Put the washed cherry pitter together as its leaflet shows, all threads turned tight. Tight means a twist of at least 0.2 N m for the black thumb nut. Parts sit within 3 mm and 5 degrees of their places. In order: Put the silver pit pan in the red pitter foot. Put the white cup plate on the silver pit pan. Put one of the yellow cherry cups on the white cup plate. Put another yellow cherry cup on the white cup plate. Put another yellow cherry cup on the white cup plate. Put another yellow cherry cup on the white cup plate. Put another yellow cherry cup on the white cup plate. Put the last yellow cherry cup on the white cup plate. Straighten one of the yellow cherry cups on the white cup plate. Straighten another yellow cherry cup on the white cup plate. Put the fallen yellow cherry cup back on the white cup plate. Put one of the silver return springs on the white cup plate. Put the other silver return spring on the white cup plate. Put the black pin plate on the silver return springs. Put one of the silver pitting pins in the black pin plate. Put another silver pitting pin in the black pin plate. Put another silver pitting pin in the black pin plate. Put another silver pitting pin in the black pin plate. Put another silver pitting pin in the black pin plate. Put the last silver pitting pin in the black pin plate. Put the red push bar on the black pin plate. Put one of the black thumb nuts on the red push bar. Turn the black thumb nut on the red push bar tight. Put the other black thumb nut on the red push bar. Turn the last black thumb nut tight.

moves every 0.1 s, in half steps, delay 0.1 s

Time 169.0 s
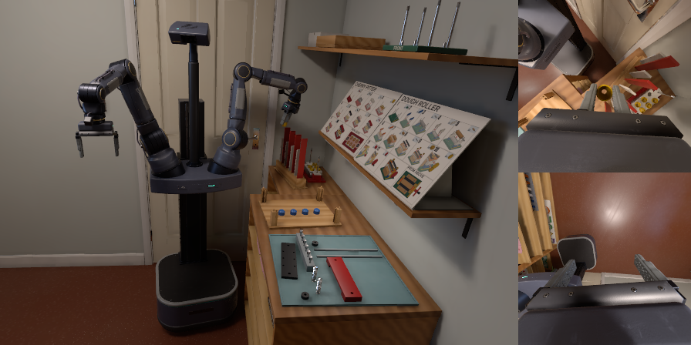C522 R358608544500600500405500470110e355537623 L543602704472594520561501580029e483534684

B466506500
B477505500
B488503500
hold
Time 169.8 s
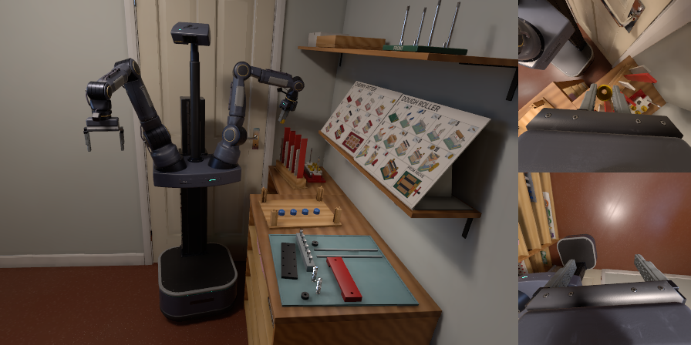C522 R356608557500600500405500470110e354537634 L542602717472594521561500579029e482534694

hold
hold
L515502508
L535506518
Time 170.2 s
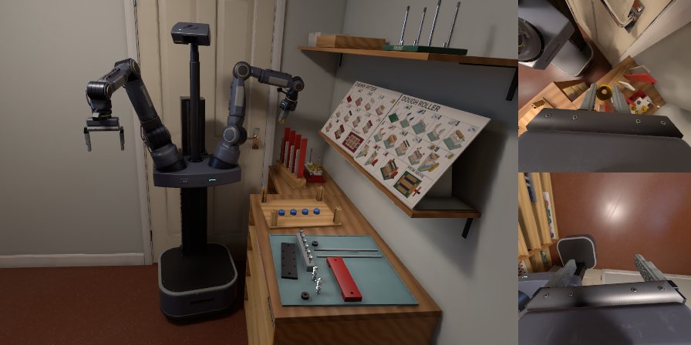C522 R357608557500600500405500470110e354537634 L542602717472594521561500579029e482534694

L568512532
L593518547
L607528557
L613540562
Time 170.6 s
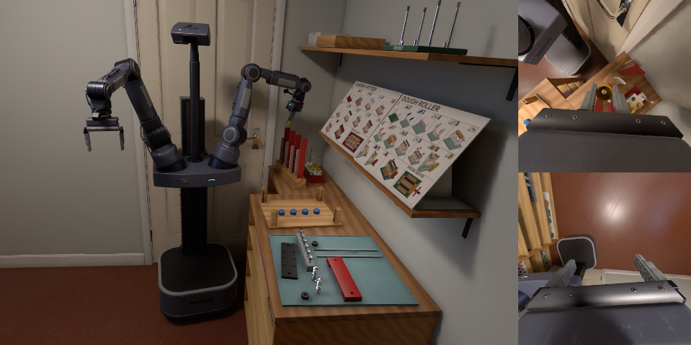C522 R356608557500600500405500470110e354537634 L557604724472594520560501580029e507538682

L607558562
L598574560
L583590555501502497500
L573600548
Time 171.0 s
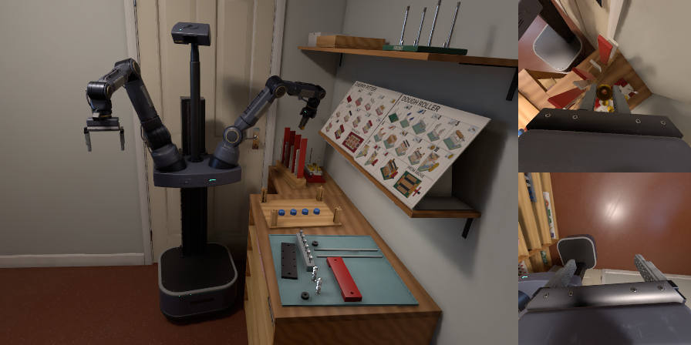C522 R357608557500600500405500470110e354537634 L579617736471594521561501580029e536556678

L561604537
L547600529
L530588520
L516576511
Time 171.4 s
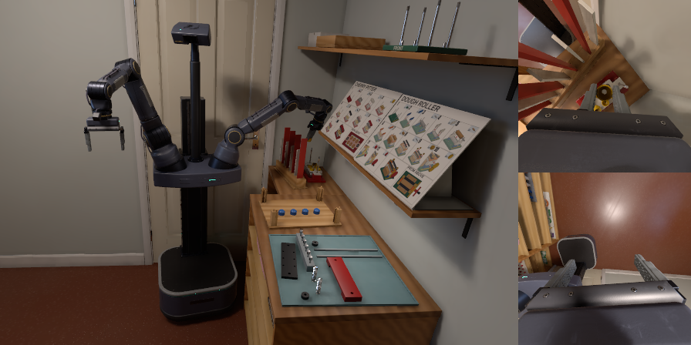C522 R357608557500600500405500470110e354537634 L591639743472594521561500579029e548572683

L508570506
L503572503
L499572503
L498570501
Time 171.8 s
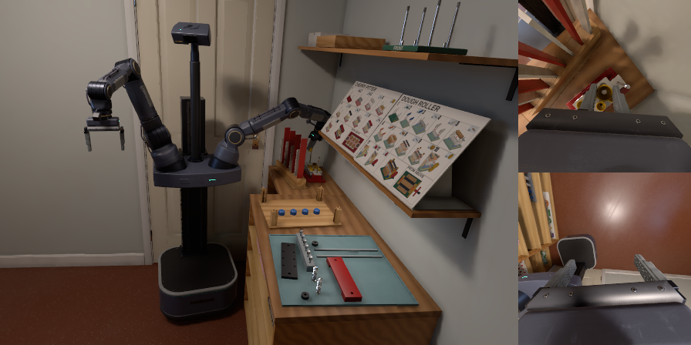C522 R357608557500600500405500470110e354537634 L593654745472594521561500579029e552579684

L498566501
L497568499
L497556499
L498542501
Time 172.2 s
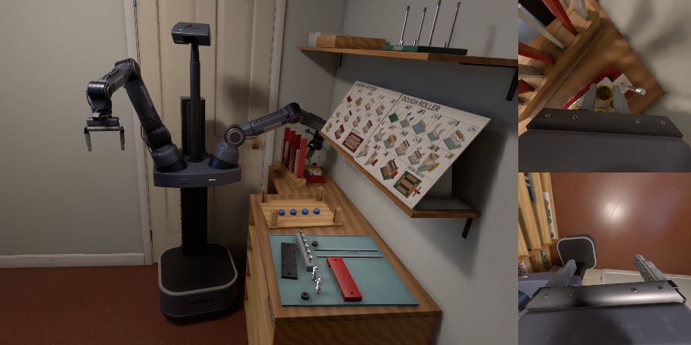C522 R357608557500600500405500470110e354537634 L593667744472594521561500579029e554584684

L498522501
L498508501
hold
hold
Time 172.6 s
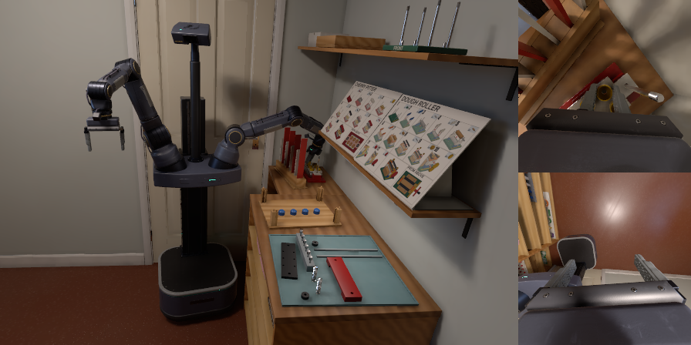C522 R357608557500600500405500470110e354537634 L593674744472594521561500579029e556587685

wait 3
L496496501
hold
L496496501
hold
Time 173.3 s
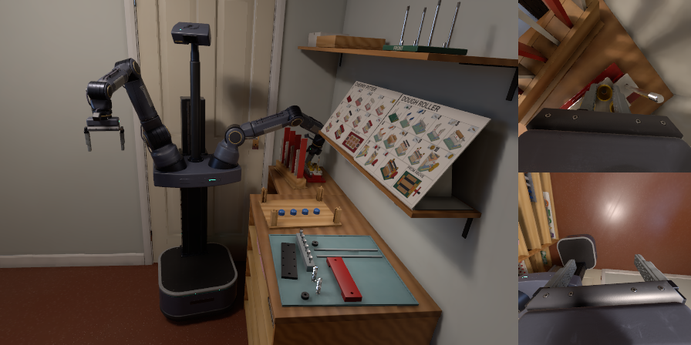C522 R357608557500600500405500470110e354537634 L593673745472594521561500579029e555587684

hold
L500502500500502500500
L502506499
L499510498
L498514501
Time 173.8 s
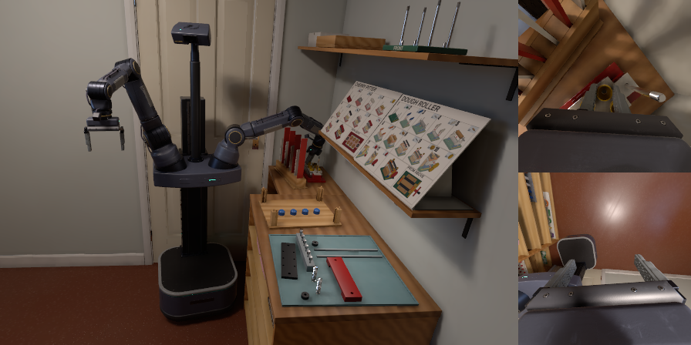C522 R357608557500600500405500470110e354537634 L593674744473594521562500579029e556587684

L498514501
L498510501
L498508501
hold
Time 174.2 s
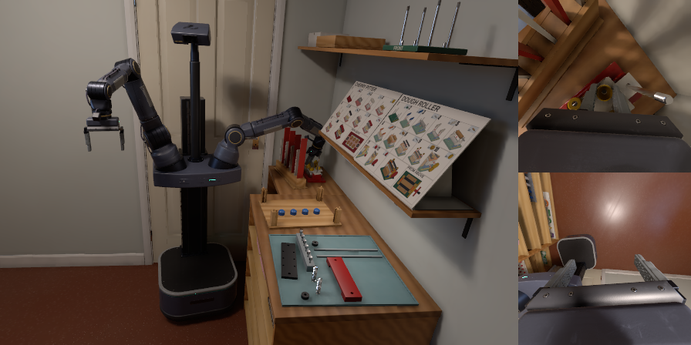C522 R357608557500600500405500470110e354537634 L593676744473594522562500579029e556588685

hold
L498500501
L498494501
L498486501
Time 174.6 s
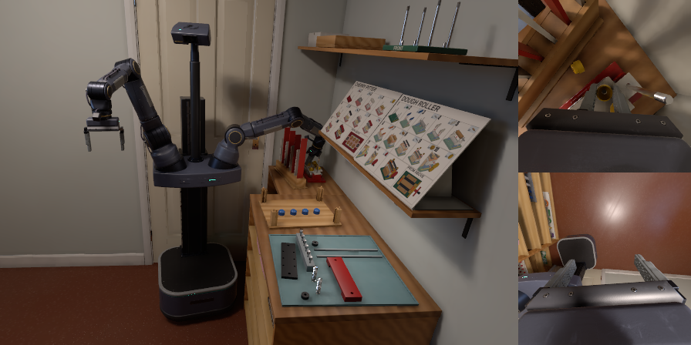C522 R357608557500600500405500470110e354537634 L593676744473594521562500579028e556588685

L498480501
hold
hold
hold
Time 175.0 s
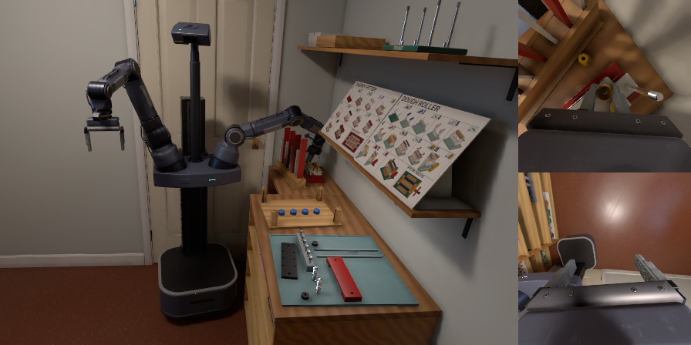C522 R357608557500600500405500470110e354537634 L593673744473594521562500579028e556587684

L498498501
hold
L498500501
L500502500499502496500
L500506500
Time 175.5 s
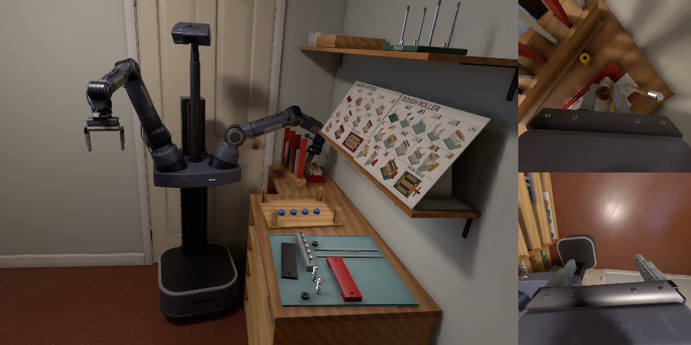C522 R357608557500600500405500470110e354537634 L593674744473594521562500578028e556587684

L500510500
L498514501
L498514501
L498508501
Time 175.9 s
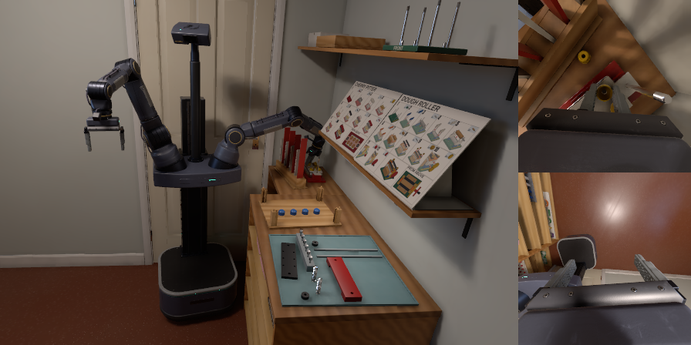C522 R357608557500600500405500470110e354537634 L593676744474594521563500578028e556588685

hold
hold
L498488501499500498507
L497476499
L499468496497500499500
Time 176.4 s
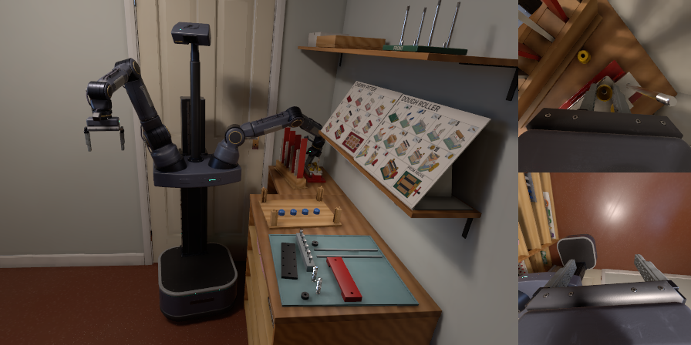C522 R357608557500600500405500470110e354537634 L593676744475594521562499578029e555586684

L499470492495502497500
L502482480494504494500
L503492463493506492500
L503500457491508490500
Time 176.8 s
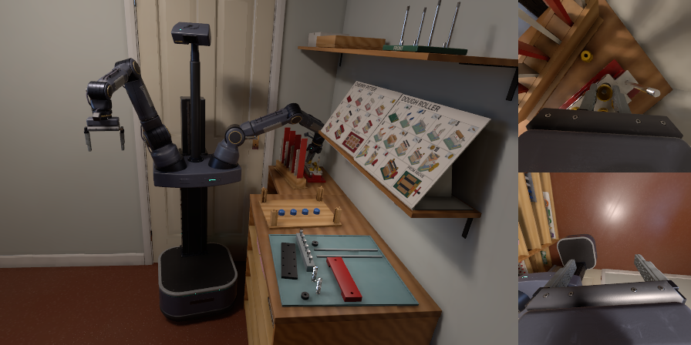C522 R357608557500600500405500470110e354537634 L594671742477596519564500577029e554583684

L502502461491508490500
L500506475493506492500
L499510485
L500508494
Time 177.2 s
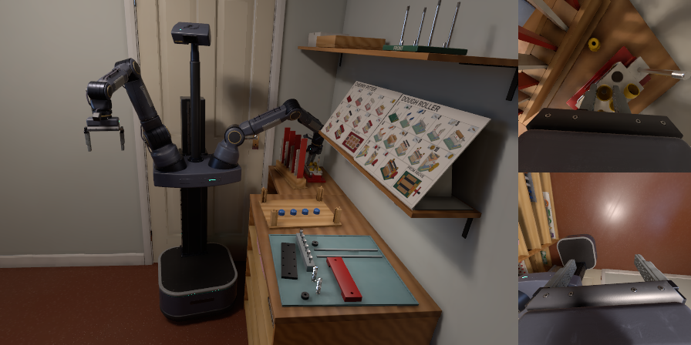C522 R357608557500600500405500470110e354537634 L594672734485598514568500573029e552577681

L499504498e498498507
L498500501499500498500e496494508
hold
L498498501
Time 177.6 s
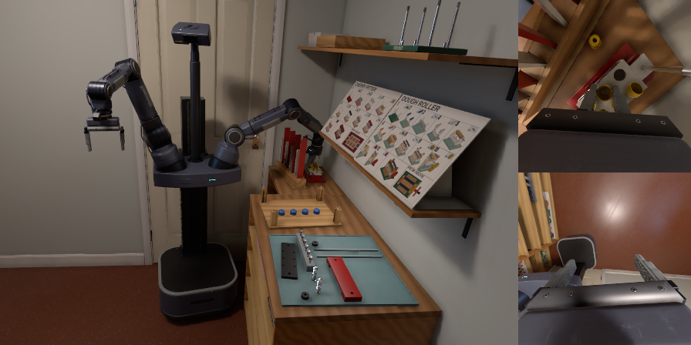C522 R357608557500600500405500470110e354537634 L595673734485598514568500574029e551577682

hold
L498498501500500500509
L500502500
L500506500
hold
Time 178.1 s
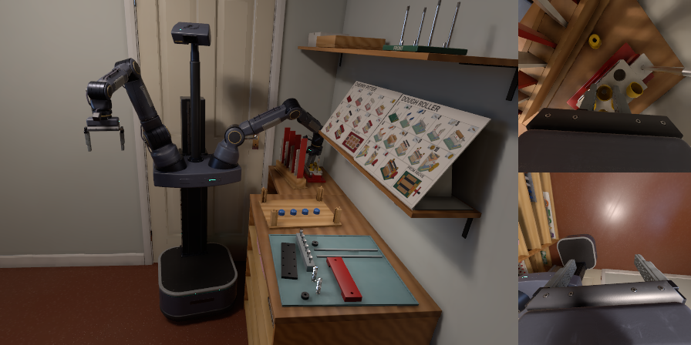C522 R357608557500600500405500470110e354537634 L595674734485598513568500574029e551577682

hold
hold
L498498501500500500509
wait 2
L498502501
L499504503
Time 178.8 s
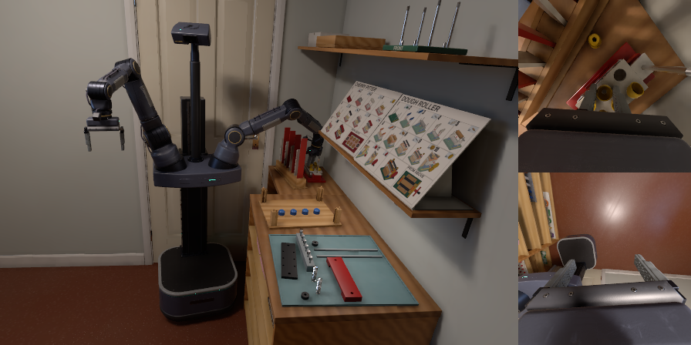C522 R357608557500600500405500470110e354537634 L595674734485598513568500574029e552578682

L497504503
L495500504
hold
L496498501
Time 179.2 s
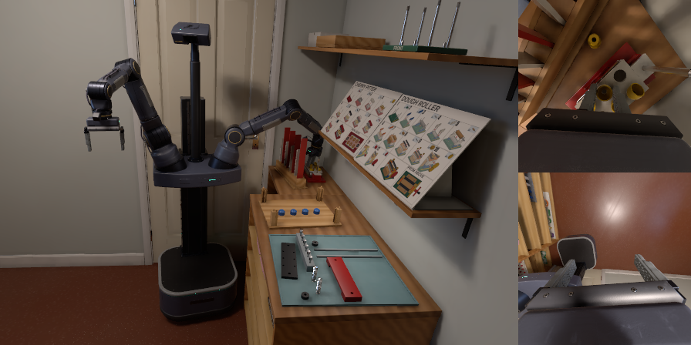C522 R357608557500600500405500470110e354537634 L595675734485598513568500574029e552578682

L498502501
L498504501
hold
L498500501
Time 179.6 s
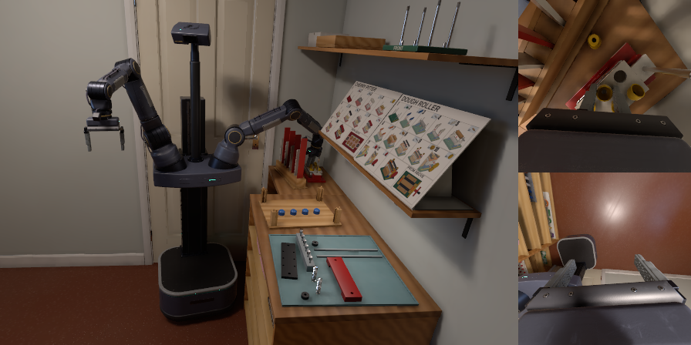C522 R357608557500600500405500470110e354537634 L594676734485598514568500574029e552578682

hold
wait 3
L498502501
hold
hold
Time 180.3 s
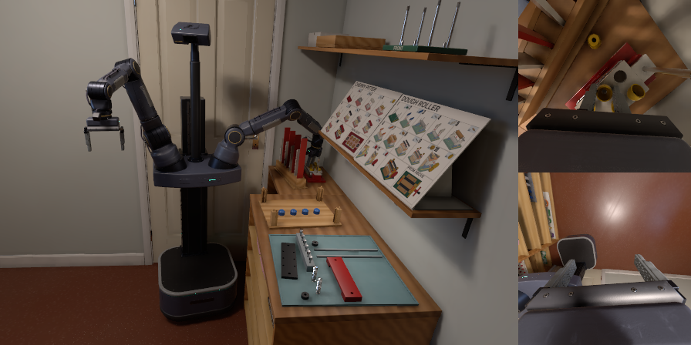C522 R357608557500600500405500470110e354537634 L594676734485598513568500574029e552578682

hold
L498498501
L500498500
hold
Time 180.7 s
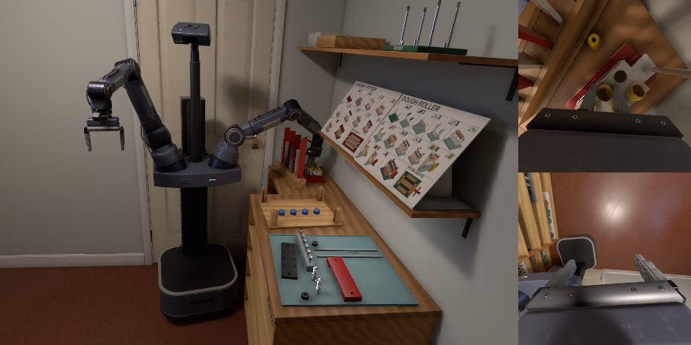C522 R357608557500600500405500470110e354537634 L594676734485598513568500574029e552578682

L501498497
hold
L498500501
hold
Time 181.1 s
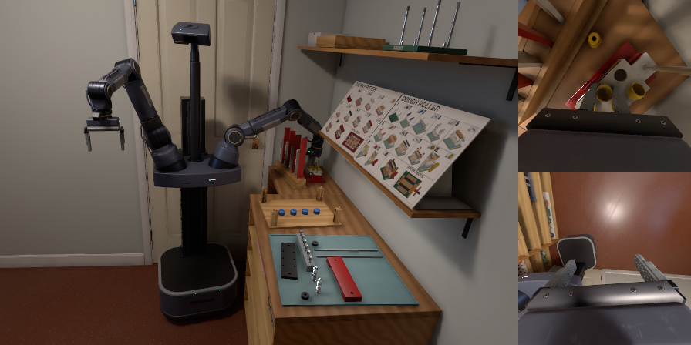C522 R357608557500600500405500470110e354537634 L595676734485598514568500574029e552579682

L498502501
L498504501
L498504501
L498502501
